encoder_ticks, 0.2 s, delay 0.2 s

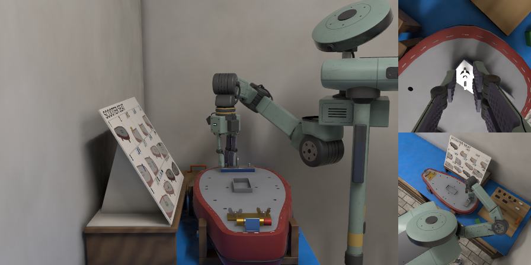R joints 37 113 -62 124 -55 97 125, 502 186 155, 0 0 -100, -50 -86 0, 23. Torso joints 555. Base. Camera 62 1453 451, 38 -91 -15, -92 -38 -2
2470,3338,1340,3456,1421,3157,3471,23,555,0,0,2048

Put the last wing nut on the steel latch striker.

2473,3357,1369,3415,1448,3189,3451,23,555,0,0,2048
